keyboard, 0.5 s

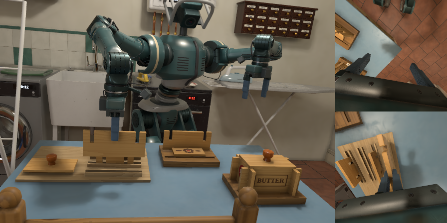R -131 287 743, 0 100 0, 13 1 -99, 9. L 372 195 1081, 0 100 0, 82 0 57, 110. Base. Camera 424, 2 26 96, 100 -8 0

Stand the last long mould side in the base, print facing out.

R> d27 r36 w14 e19 x9
